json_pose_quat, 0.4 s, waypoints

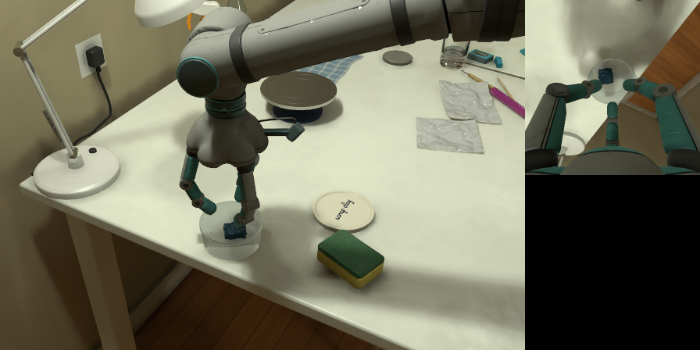R 750 136 83, 0 0 -100, 0 100 0, 45, tips 0 -32 178, 28 16 179, -28 16 178. Camera 364 723 660, 39 -70 -59, -87 -48 0
{"arm": {"position": [0.750, 0.136, 0.083], "rotation": [0.000, 0.000, 1.000, 0.000], "gripper": 0.045, "thumb": [0.000, -0.032, 0.178], "index": [0.028, 0.016, 0.179], "middle": [-0.028, 0.016, 0.178]}}

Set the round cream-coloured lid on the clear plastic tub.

{"arm": {"position": [0.720, 0.100, 0.098], "rotation": [-0.001, -0.004, 1.000, 0.000], "gripper": 0.117, "thumb": [0.000, -0.074, 0.179], "index": [0.064, 0.037, 0.179], "middle": [-0.064, 0.037, 0.179]}}
